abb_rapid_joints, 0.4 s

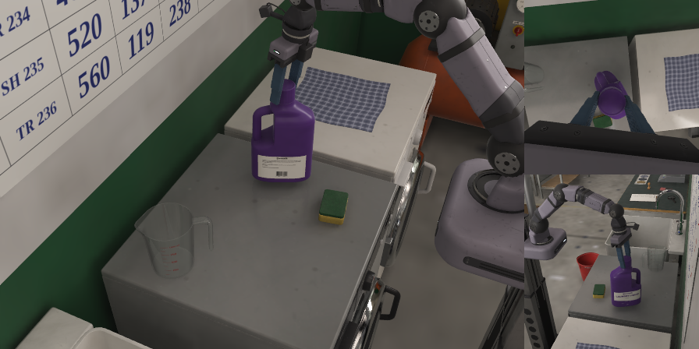R joints 15 38 68 0 65 0, 598 -142 285, 16 -4 -99, -25 -97 0, 57. Torso joints 921. Camera 162 958 1053, 31 -69 -66, -91 -41 1
MoveAbsJ [14.9,37.5,67.6,0.2,65.4,-0.4], vmax, fine, tool0;
g_MoveTo 56.8;
Set_torso [920.8];

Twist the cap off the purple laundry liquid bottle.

MoveAbsJ [15.1,37.0,72.0,0.4,61.2,-0.5], vmax, fine, tool0;
g_MoveTo 46.9;
